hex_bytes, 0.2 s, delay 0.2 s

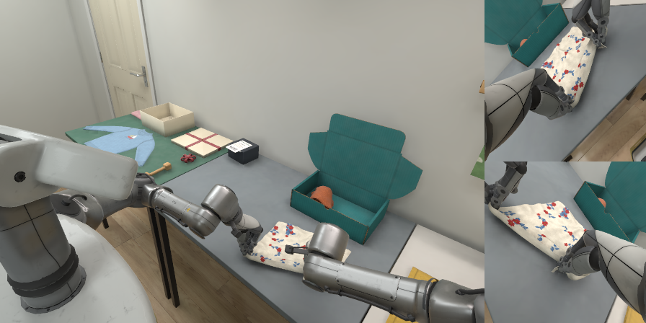R 204 699 533, -3 99 -13, 22 14 97, 0, tips 18 49 135, 27 56 136, 7 54 136, -12 48 130. L 18 691 613, -13 99 -9, -83 -16 -53, 0, tips 18 -47 134, 27 -54 136, 5 -46 132, -11 -51 131. Base. Camera 724, 0 51 86, 100 -1 0

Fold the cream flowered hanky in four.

800800800800800800FFF8008008008008008008008008008008008008047FE803800800800FEA800800800800800800800800800800800800800800800
